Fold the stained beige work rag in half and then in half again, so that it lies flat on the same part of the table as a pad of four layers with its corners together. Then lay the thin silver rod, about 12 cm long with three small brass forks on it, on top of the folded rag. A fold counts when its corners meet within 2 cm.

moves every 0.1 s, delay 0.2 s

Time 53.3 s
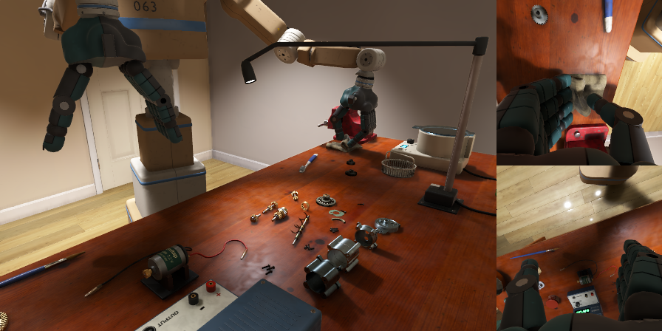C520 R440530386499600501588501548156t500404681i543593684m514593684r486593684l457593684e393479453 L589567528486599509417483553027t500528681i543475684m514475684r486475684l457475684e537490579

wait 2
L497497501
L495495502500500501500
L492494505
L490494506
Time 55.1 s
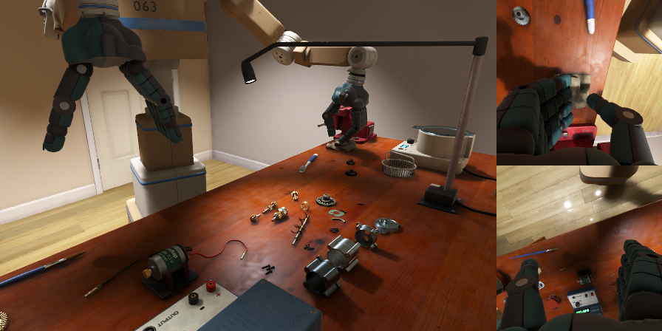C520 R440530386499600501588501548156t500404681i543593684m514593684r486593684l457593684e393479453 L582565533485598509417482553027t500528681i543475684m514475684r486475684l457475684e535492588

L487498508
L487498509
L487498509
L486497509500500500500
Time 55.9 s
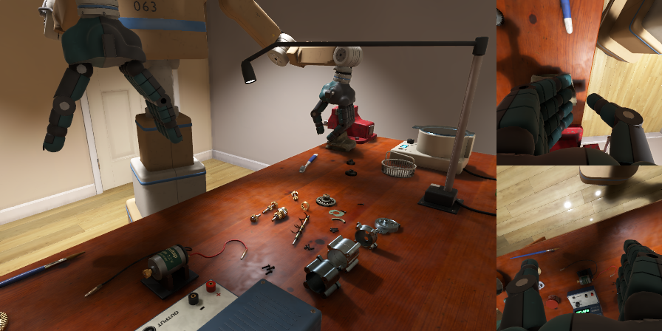C520 R440530386499600501588501548156t500404681i543593684m514593684r486593684l457593684e393479453 L572563539487599508417485553027t500528681i543475684m514475684r486475684l457475684e532493602

L496485503498500497500
L497489502499500498500
L498493501499500499500
hold
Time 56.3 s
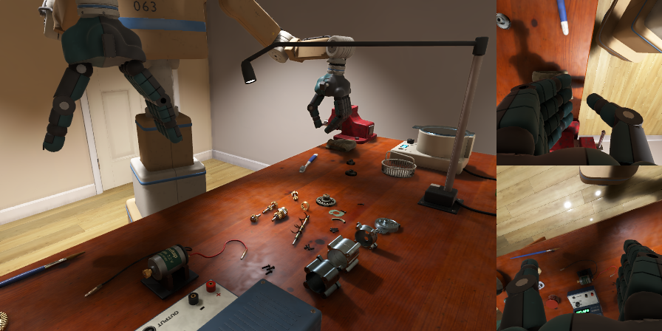C520 R440530386499600501588501548156t500404681i543593684m514593684r486593684l457593684e393479453 L571557540492600505416490554027t500528681i543475684m514475684r486475684l457475684e532491608

hold
hold
hold
L499498500
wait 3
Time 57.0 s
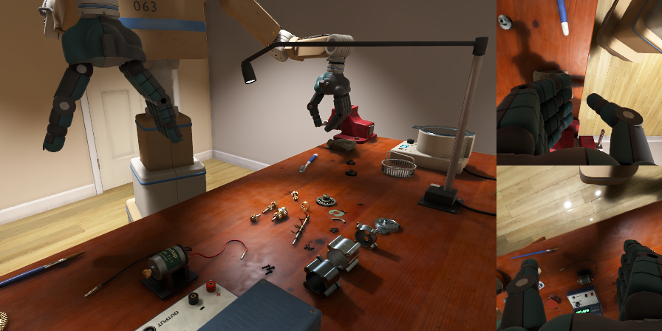C520 R440530386499600500588501548156t500404681i543593684m514593684r486593684l457593684e393479453 L571557540492600505416491554027t500528681i543475684m514475684r486475684l457475684e533490609

L503499500
L507500499
L512500498499500499500
L515501498
L513500498
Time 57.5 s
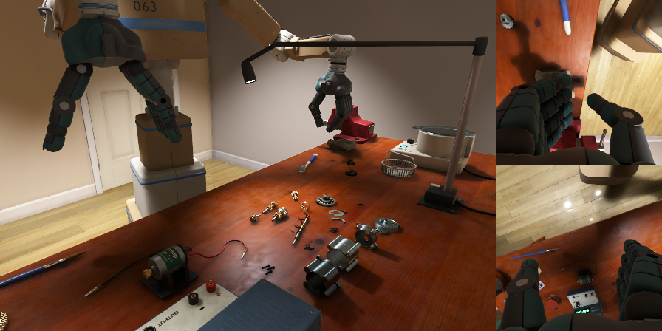C520 R440530386499600500588501548156t500404681i543593684m514593684r486593684l457593684e393479453 L573557540492600505416491554027t500528681i543475684m514475684r486475684l457475684e533490607

L508499498500500498500
L503498499
hold
L499498501
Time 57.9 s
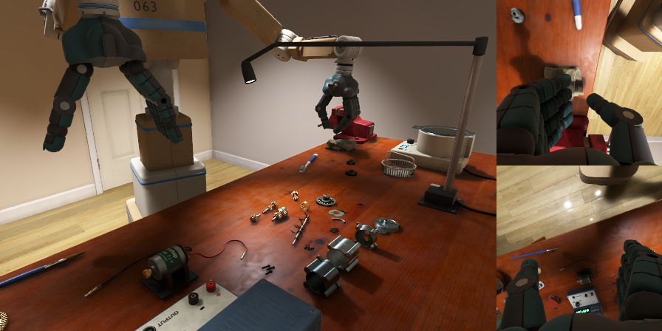C520 R440530386499600500588501548156t500404681i543593684m514593684r486593684l457593684e393479453 L579558539494600504416492554027t500528681i543475684m514475684r486475684l457475684e534489605

hold
hold
L502499503
L506500505502500500500
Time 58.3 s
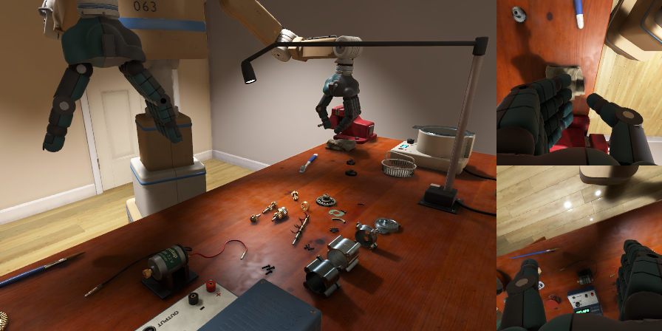C520 R440530386499600501588501548156t500404681i543593684m514593684r486593684l457593684e393479453 L579558539494600504416493554027t500528681i543475684m514475684r486475684l457475684e534489605

L513502509504500499500
L518504511505500498500
L520505513505500498500
L520506513505501498500
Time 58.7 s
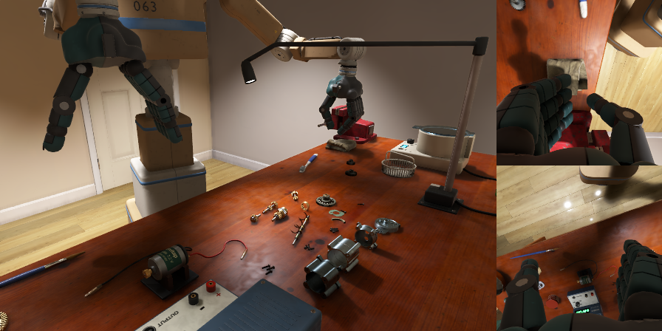C520 R440530386499600500588501548156t500404681i543593684m514593684r486593684l457593684e393479453 L584560542495600508416491553027t500528681i543475684m514475684r486475684l457475684e535489603

L514508510504501498500
L507509507503500498500
L500508504
L496506502
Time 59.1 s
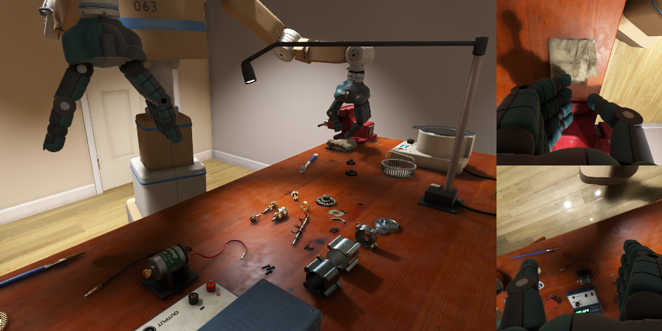C520 R440530386499600500588501548156t500404681i543593684m514593684r486593684l457593684e393479453 L592564547497599515416489553027t500528681i543475684m514475684r486475684l457475684e536490597

L493503501
L492499501
L492498501
L492499501
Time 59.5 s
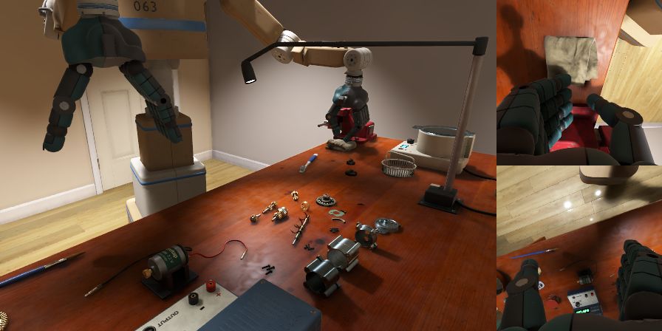C520 R440530386499600501588501548156t500404681i543593684m514593684r486593684l457593684e393479453 L590567547498599515416490553027t500528681i543475684m514475684r486475684l457475684e535491597

L492499501
L492498501
L494498501
L496498501
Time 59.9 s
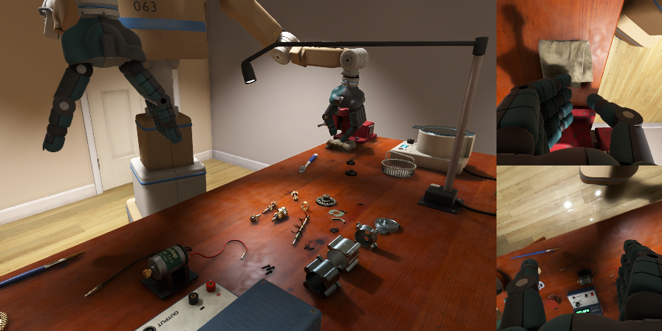C520 R440530386499600501588501548156t500404681i543593684m514593684r486593684l457593684e393479453 L588567547498599515416490553027t500528681i543475684m514475684r486475684l457475684e534492599

hold
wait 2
L498499501
L497500501
L496500501
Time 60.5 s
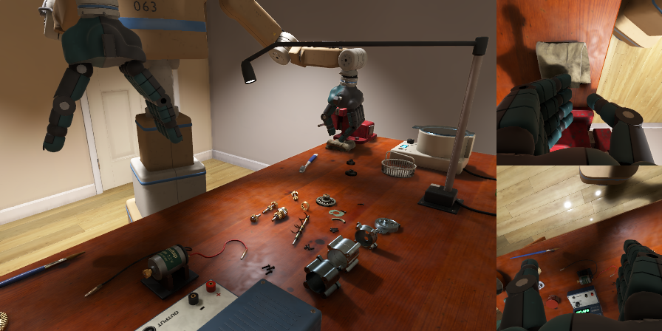C520 R440530386499600501588501548156t500404681i543593684m514593684r486593684l457593684e393479453 L586567547498599515416490553027t500528681i543475684m514475684r486475684l457475684e533492600

L495499501
L493498501
L492498501
L494498501i500499500
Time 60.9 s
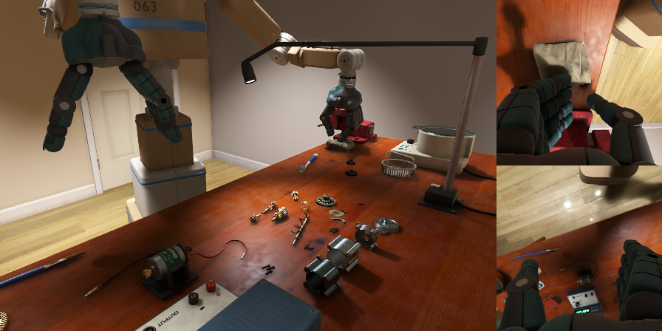C520 R440530386499600501588501548156t500404681i543593684m514593684r486593684l457593684e393479453 L585568547498599515416490553027t500528681i543475684m514475684r486475684l457475684e532493601

L496498501
hold
hold
hold
L498495500t500505500i500494500m500495500r500495500l500495500
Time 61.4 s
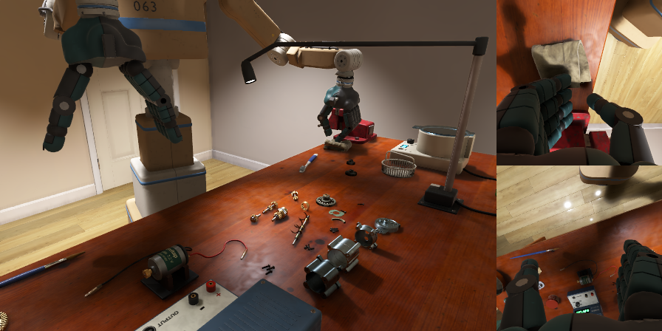C520 R440530386499600501588501548156t500404681i543593684m514593684r486593684l457593684e393479453 L583568547498599515416490553028t500528681i543475684m514475684r486475684l457475684e532493602

L498491500t500511500i500487500m500489500r500489500l500489500
L498488500500500499500t500513500i500486500m500487500r500487500l500487500
L496487499498500497500i500490500
L492489496495499494500i500495500
L489493494492499491500
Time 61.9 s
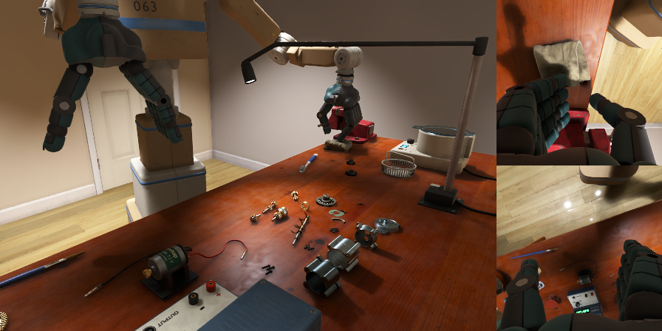C520 R440530386499600501588501548156t500404681i543593684m514593684r486593684l457593684e393479453 L583565547499599515416491553047t500537681i543464684m514464684r486464684l457464684e532492605

L486497492490499489500
L485500491488498489500
L484501490488498488500
L485501490488498488500
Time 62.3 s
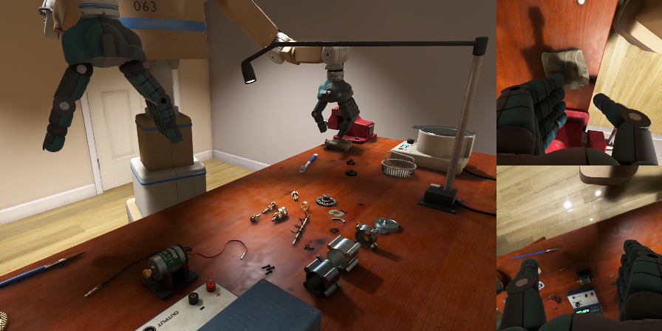C520 R440530386499600501588501548156t500404681i543593684m514593684r486593684l457593684e393479453 L578563543513599502415510552054t500541681i543461684m514461684r486461684l457461684e527493616

L486501490488499488500
L487503491490499489500
L492506494492499490500
L497509496493499491500
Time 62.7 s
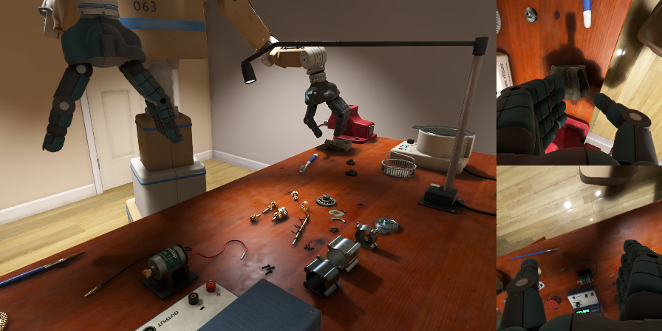C520 R440530386499600501588501548156t500404681i543593684m514593684r486593684l457593684e393479453 L573564538531594486418534546055t500542681i543461684m514461684r486461684l457461684e515498624

L500509498495500493500
L503507498497500495500
L505503498499500497500
L505499497
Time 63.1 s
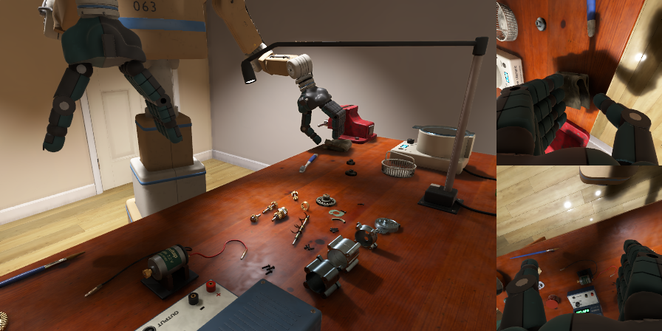C520 R440530386499600501588501548156t500404681i543593684m514593684r486593684l457593684e393479453 L572568536543588478423548541055t500542681i543461684m514461684r486461684l457461684e507502626

L505496497
L505494497
L505492497
L505490498
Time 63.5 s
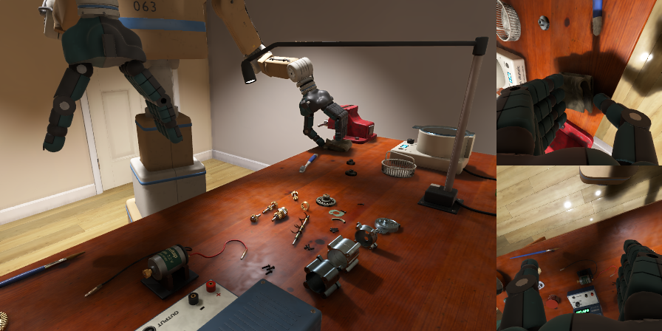C520 R440530386499600500588501548156t500404681i543593684m514593684r486593684l457593684e393479453 L575568535544587478423549541055t500542681i543461684m514461684r486461684l457461684e509502624

L504490498
L504490498
L505491498
L505491497
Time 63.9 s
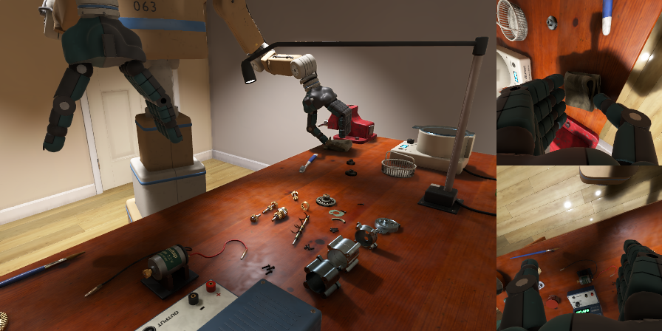C520 R440530386499600500588501548156t500404681i543593684m514593684r486593684l457593684e393479453 L577565534544587477423549541055t500542681i543461684m514461684r486461684l457461684e511501624

L503493498
L501495499
L500497500
hold
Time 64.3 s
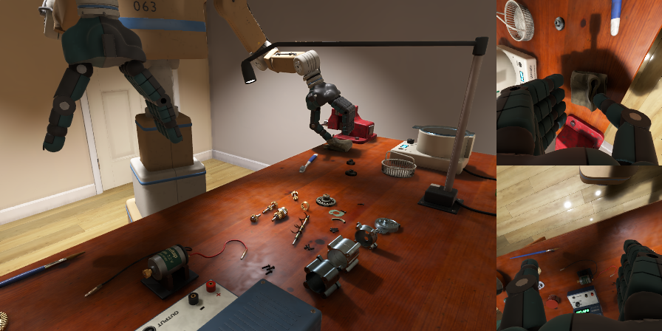C520 R440530386499600501588501548156t500404681i543593684m514593684r486593684l457593684e393479453 L580563532544587478423549541055t500542681i543461684m514461684r486461684l457461684e514499623

L499498501
hold
Lt500497500i500503500m500503500r500503500l500503500
L499499500500500501500t500494500i500505500m500505500r500505500l500505500
L499500500501500502500i500505500m500505500r500505500l500505500
L500501500502500505500t500494500i500506500m500506500r500506500l500506500
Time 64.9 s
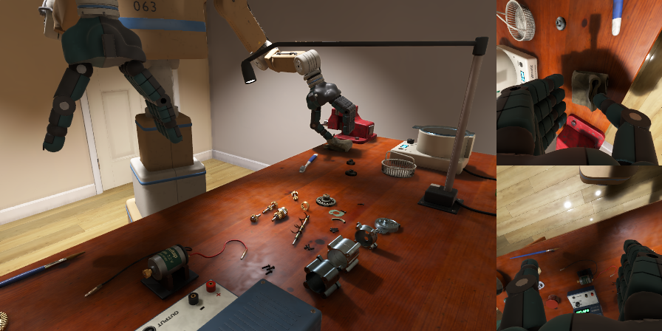C520 R440530386499600501588501548156t500404681i543593684m514593684r486593684l457593684e393479453 L580562532544587478423549541053t500541681i543462684m514462684r486462684l457462684e515499623

L500502500503499507500t500494500i500506500m500506500r500506500l500506500
L500502499504499508500t500494500i500505500m500505500r500505500l500505500
L499502499505499509500t500494500i500505500m500505500r500505500l500505500
L500502499505499509500t500494500i500505500m500505500r500505500l500505500
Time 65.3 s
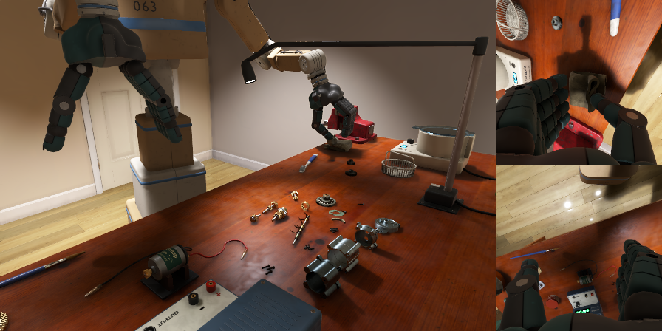C520 R440530386499600500588501548156t500404681i543593684m514593684r486593684l457593684e393479453 L580564532535592482418539542038t500534681i543470684m514470684r486470684l457470684e519498619

L500502499504500509500t500494500i500505500m500505500r500505500l500505500
L500502499504500509500t500494500i500505500m500505500r500505500l500505500
L500502500505500509500t500494500i500505500m500505500r500505500l500505500
L500503500505500509500t500494500i500505500m500505500r500505500l500505500
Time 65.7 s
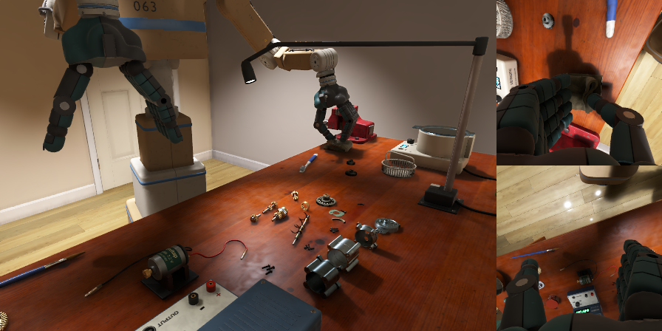C520 R440530386499600500588501548156t500404681i543593684m514593684r486593684l457593684e393479453 L580566532521597489414524544027t500528681i543475684m514475684r486475684l457475684e524497611

L500502499504500508500t500494500i500505500m500505500r500505500l500505500
L499501499503500505500t500494500i500505500m500505500r500505500l500505500
L499499500502500503500t500494500i500505500m500505500r500505500l500505500
Lt500494500i500505500m500505500r500505500l500505500
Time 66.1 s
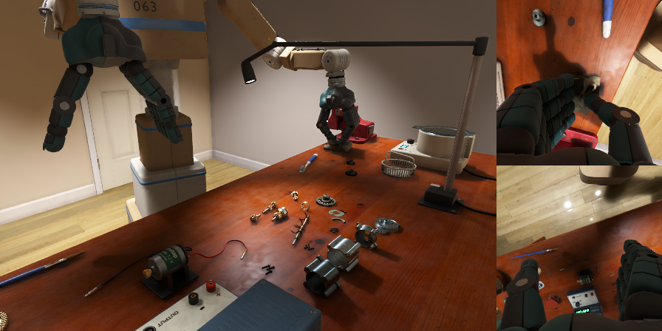C520 R440530386499600500588501548156t500404681i543593684m514593684r486593684l457593684e393479453 L581568531510599494412511545017t500523681i543480684m514480684r486480684l457480684e527497605

L499498501t500494500i500505500m500505500r500505500l500505500
Lt500494500i500505500m500505500r500505500l500505500
Lt500494500i500505500m500505500r500505500l500505500
Lt500494500i500505500m500505500r500505500l500505500
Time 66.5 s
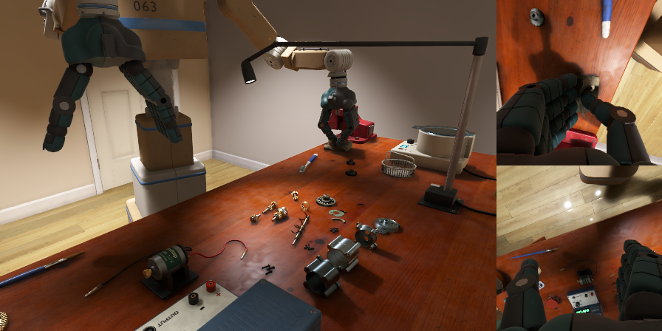C520 R440530386499600500588501548156t500404681i543593684m514593684r486593684l457593684e393479453 L581568531508600496411509545004t500517681i543487684m514487684r486487684l457487684e528497603

Lt500494500i500506500m500506500r500506500l500506500
Lt500498499i500506499m500506499r500506499l500506499
R498500501 Li500507499m500507499r500502499l500507499
R498503501e504500498 L499497501t500489496i500505498m500505498r500505498l500505498e503503495
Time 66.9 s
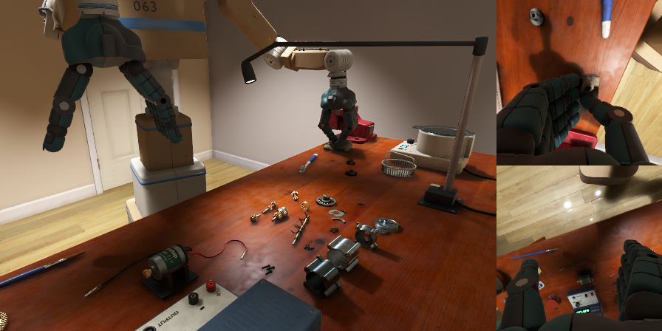C520 R440530386499600501588501548156t500404681i543593684m514593684r486593684l457593684e393479453 L581569531508600496411509545000t500516682i543490685m514490685r486490685l457490685e528497603

R498507502e504504498 Lt500481492i500507497m500507497r500507497l500507497e505506497
R498510502e504508498 Lt500474487i500510495m500510495r500510495l500510495e506508497
R499513501e504510498 Lt500474487e507509498
R498516501e504513498 L499497500e508511498
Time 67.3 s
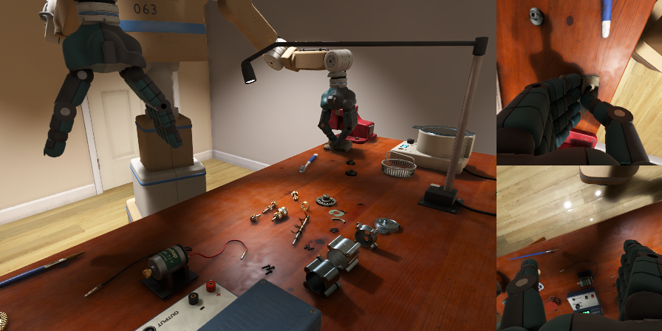C520 R440533387499600501588501548156t500404681i543593684m514593684r486593684l457593684e393481453 L581568531508600496411509545000t500515682i543492684m514492684r486492684l457492684e528498604

R498517501e504514497 Lt500475488e509511498
R498517501e504515497 Le509511498
R499516501e504514498 Le509510498
R499515501e504513498 L499498500e508510497
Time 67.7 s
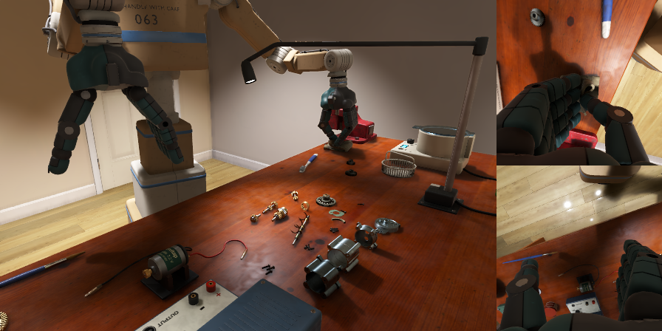C520 R440541387499600501588501548156t500404681i543593684m514593684r486593684l457593684e393489453 L581568531509600496411510545000t500515681i543492684m514492684r486492684l457492684e531502606

R498513501e504511498 Le507509497
R498511501e504509498 L499499501e506508496
R498508501e504505498 Le504506496
R499504501e504501498
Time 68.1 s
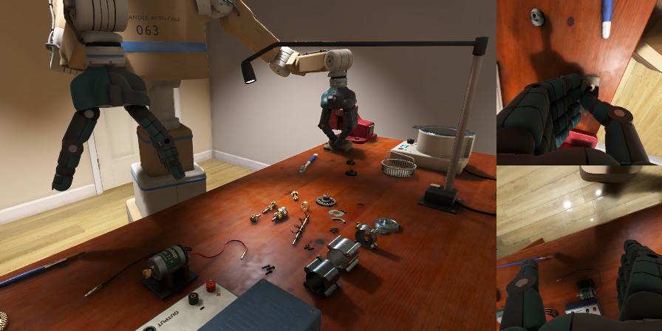C520 R440548386499600501588501548156t500404681i543593684m514593684r486593684l457593684e393499453 L581568531509600496411510545000t500515681i543492684m514492684r486492684l457492684e535506608

hold
hold
hold
hold
L500496500
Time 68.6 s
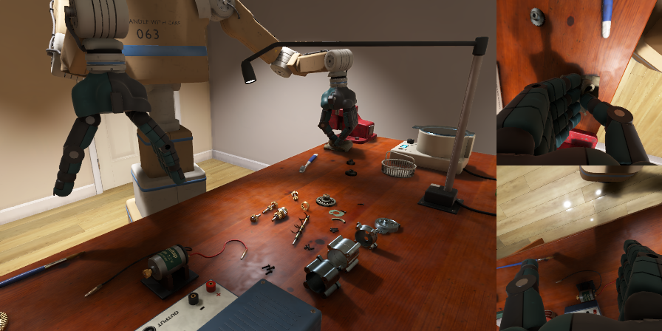C520 R440550386499600500588501548156t500404681i543593684m514593684r486593684l457593684e393500453 L581568531508600496411509545000t500515681i543492684m514492684r486492684l457492684e536506608

L502492499500500501500
L505488497501499502500
L508486495501499502500
L512486493501500502500
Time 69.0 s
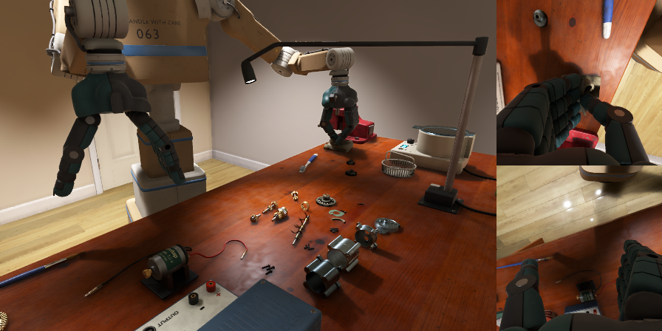C520 R440550386499600500588501548156t500404681i543593684m514593684r486593684l457593684e393500453 L582566531507600496411508545000t500515681i543492684m514492684r486492684l457492684e538505607

L515487493501500502500
L516490492501500502500
L517494491502500502500
L518499490
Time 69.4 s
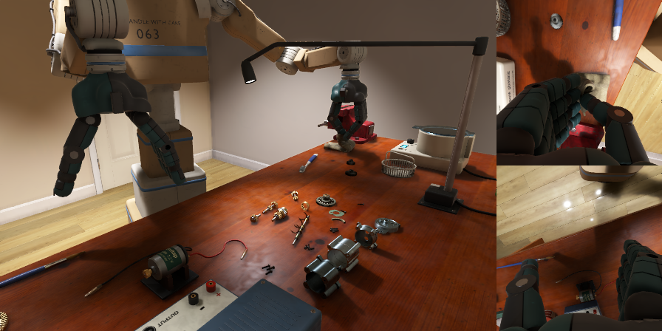C520 R440550386499600500588501548156t500404681i543593684m514593684r486593684l457593684e393500453 L589561527503600498411504545000t500515681i543492684m514492684r486492684l457492684e542502599

L519502489501500501500
L518504491501500502500
L516506491501500502500
L516508492501500502500
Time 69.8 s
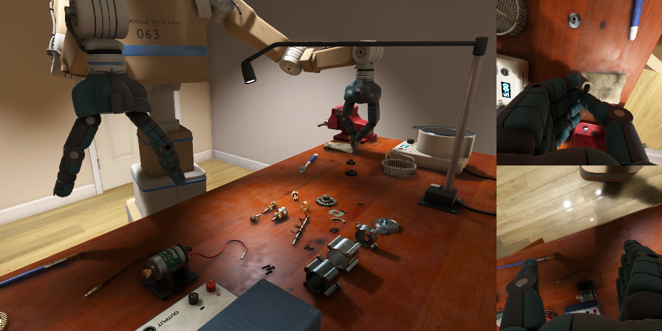C520 R440550386499600500588501548156t500404681i543593684m514593684r486593684l457593684e393500453 L598563522499600500411499545000t500515681i543492684m514492684r486492684l457492684e544502586

L515510492502500502500
L514510493502500502500
L511510493502500502500
L508507496
